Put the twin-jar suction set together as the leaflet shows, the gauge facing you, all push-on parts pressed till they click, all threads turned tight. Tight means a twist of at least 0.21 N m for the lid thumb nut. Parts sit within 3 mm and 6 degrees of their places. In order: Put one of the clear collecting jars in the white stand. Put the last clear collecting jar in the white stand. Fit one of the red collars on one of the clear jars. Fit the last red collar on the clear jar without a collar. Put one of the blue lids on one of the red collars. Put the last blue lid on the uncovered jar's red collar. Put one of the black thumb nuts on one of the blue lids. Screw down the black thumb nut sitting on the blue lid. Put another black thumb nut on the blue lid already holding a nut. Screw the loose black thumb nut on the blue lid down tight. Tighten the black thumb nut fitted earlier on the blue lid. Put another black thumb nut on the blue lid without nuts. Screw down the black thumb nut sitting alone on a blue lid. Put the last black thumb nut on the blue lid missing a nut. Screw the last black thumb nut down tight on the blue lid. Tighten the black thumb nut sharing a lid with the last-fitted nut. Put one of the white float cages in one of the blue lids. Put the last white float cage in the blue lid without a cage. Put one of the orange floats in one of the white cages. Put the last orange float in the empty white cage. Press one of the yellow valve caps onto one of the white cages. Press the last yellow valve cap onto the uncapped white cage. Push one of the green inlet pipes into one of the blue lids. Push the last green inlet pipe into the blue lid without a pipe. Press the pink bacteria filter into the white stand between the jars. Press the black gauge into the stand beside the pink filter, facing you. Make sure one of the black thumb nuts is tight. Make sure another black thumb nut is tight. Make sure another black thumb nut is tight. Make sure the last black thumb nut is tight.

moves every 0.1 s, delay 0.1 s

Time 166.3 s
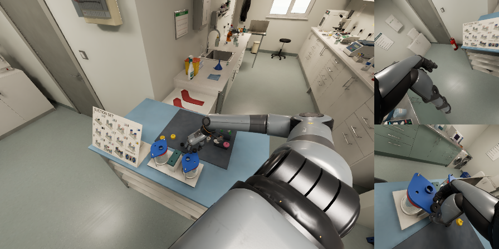C546 R511666361501600499403500478032t516522624i526571625m506571625r487540567e590574318 L355559218501600499562499421096t517513622i529394623m506393625r482393621e407570145 E462545

R501500500500503500500t500505500i499494500m500494500
R501500500500506500500t500504500i499494500m500494500
R501500500501516500500t500504500i500499500m500494500
R501501500501526500500t501501500i500497499m500498499
R501501500500531500500t501507498i500495498m500497498r500500499e511487492
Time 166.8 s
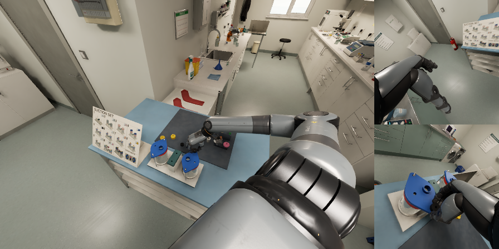C546 R511666361501600500400501496021t516527624i525566625m506563626r487540567e592572316 L355559218501600499562499421096t517513622i529394623m506393625r482393621e407570144 E462545

R501501500500531501500t502512497i499491498m500495497r500500497e512500486
R499500499500529501500t502515495i499490497m500493496
R498500498500528501500m500493497r500500497
R498500498501531501500t503516496i499490497m500492497r500500497
R499500499501540500500r500500497
